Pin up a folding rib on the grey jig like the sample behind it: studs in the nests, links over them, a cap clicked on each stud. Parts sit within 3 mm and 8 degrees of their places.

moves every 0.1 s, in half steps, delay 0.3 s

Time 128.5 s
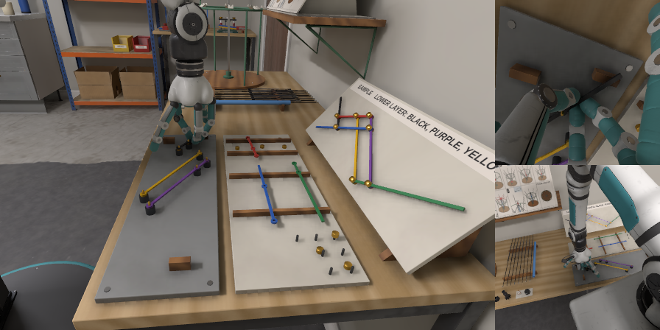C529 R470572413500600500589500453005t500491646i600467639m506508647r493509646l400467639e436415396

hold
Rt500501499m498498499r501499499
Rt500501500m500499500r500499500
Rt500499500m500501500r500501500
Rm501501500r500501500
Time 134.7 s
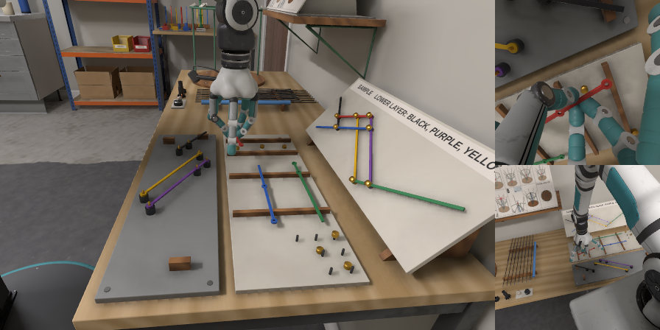C529 R491566407499600500594501535005t500489646i600468639m507508646r493508646l400468639e440417389

R476502490500492502500
hold
hold
hold
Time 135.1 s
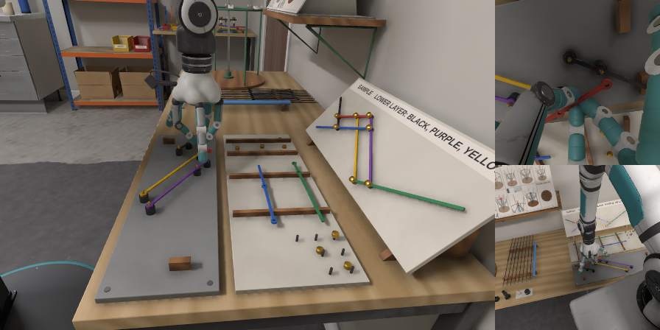C529 R473567401497600499585503553005t500489646i600468639m507508646r493508646l400468639e437411388

R498504498500502498500
R498510500500504494500
R498512500
R500508498502500496500
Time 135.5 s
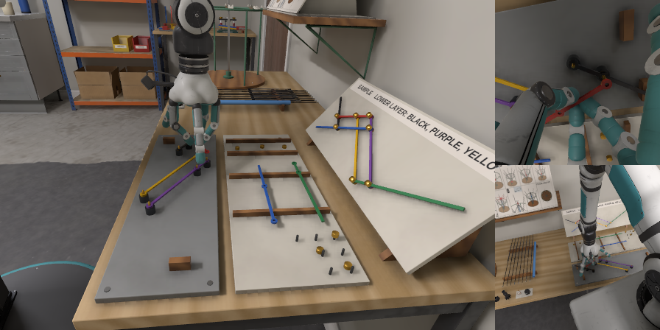C529 R473568401496600499584503554005t500489646i600468639m507508646r493508646l400468639e437411387

R500504498
R498504498
R498506498
R500506498
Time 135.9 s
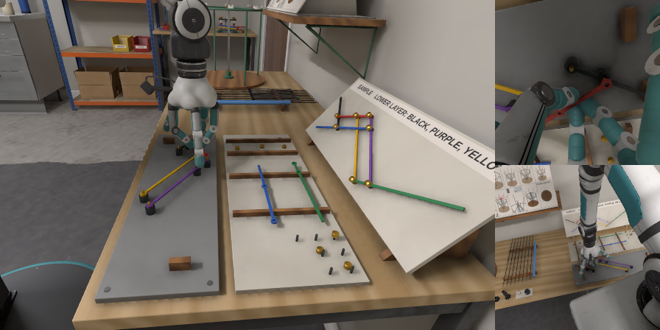C529 R473570401500600500585500553005t500489646i600468639m507508646r493508646l400468639e438412388

R500504498
R500504498
hold
hold
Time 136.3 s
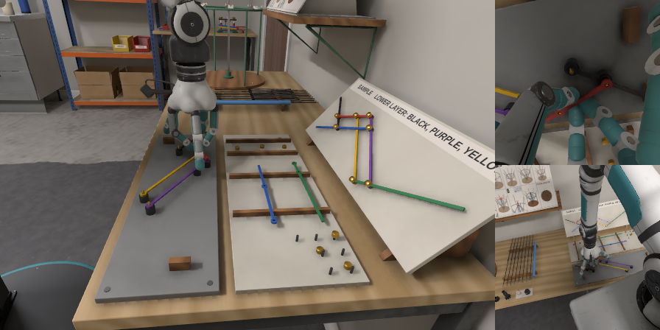C529 R473572401500600500585500553005t500489646i600468639m507508646r493508646l400468639e439414388

hold
Rm499499499r501499499
Rt500501500m500499500r500499500
Rt500499500m500501500r500501500
Rt500499500m501501500r499501500
